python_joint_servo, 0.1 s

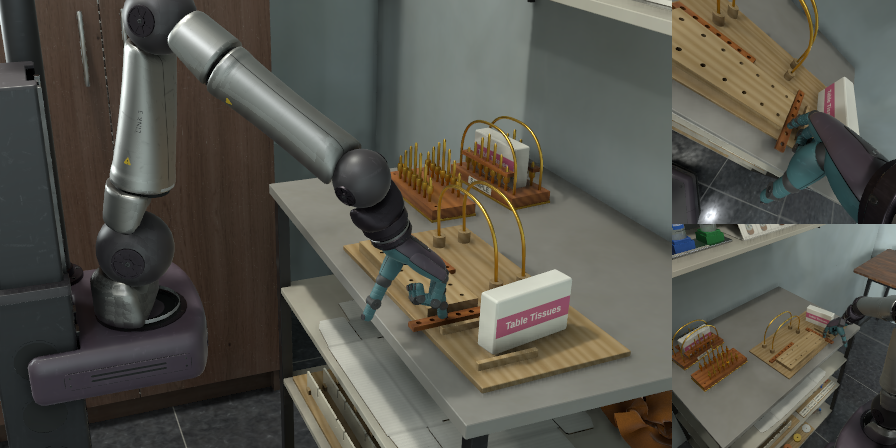R joints 19 11 -23 112 34 42 -63, 412 -216 36, -17 0 -99, 99 0 -17, 73, tips 15 -12 123, 15 107 123, 6 44 74, -10 40 66, -21 39 59. Torso joints 503. Base. Camera -50 -1225 668, 30 86 -41, 94 -33 0
arm.servo_j([0.331, 0.187, -0.407, 1.950, 0.590, 0.731, -1.105])
arm.gripper.move(0.073)
arm.move_thumb(0.015, -0.012, 0.123)
arm.move_index(0.015, 0.107, 0.123)
arm.move_middle(0.006, 0.044, 0.074)
arm.move_ring(-0.010, 0.040, 0.066)
arm.move_little(-0.021, 0.039, 0.059)
torso.move(0.503)
base.move(0.000, 0.000, 0.000)

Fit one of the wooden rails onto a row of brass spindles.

arm.servo_j([0.349, 0.146, -0.421, 1.997, 0.574, 0.738, -1.130])
arm.gripper.move(0.071)
arm.move_index(0.015, 0.103, 0.124)
arm.move_middle(0.007, 0.044, 0.074)
arm.move_little(-0.022, 0.040, 0.059)
